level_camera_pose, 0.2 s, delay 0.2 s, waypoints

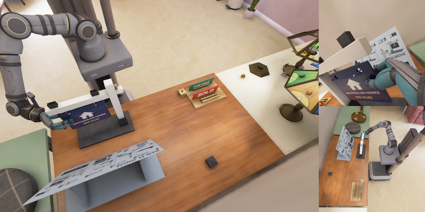R -362 611 332, 92 22 33, 34 1 -94, 0, tips 13 33 104, 18 45 105, 4 46 105. Base. Camera 1515, 2 84 55, 100 -2 0
R409653333592522533534501406000t500500500i500500500m500500500 B500500500

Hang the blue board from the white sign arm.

R409653334592522532532501405000t505531483i498479489m500491496
